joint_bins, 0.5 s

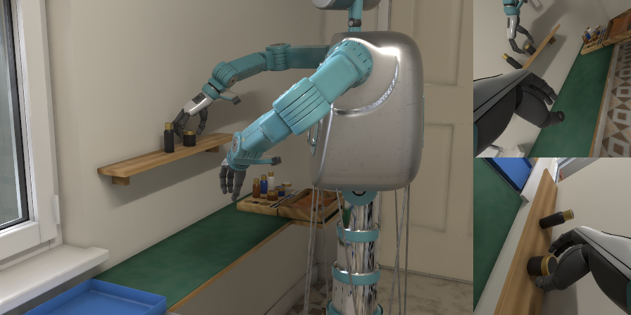R joints 93 32 -100 98 54 -52 23, 558 -96 357, 29 -24 -93, 64 77 0, 57, tips 15 11 124, 21 83 125, 4 83 125. L joints 50 76 -87 126 49 -15 9, 344 199 243, 15 -21 -97, -56 79 -26, 26, tips 15 -27 124, 21 -67 125, 4 -68 125. Torso joints 437. Base. Camera -33 1699 678, 23 -95 -21, -97 -23 -1

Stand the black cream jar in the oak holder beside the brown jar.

128 128 128 128 128 128 128 123 128 132 128 128 124 128 128 125 128 128 128 128 128 128 128 128 70 128 128 128 128 128 128 128 128 128 128 128 128 128
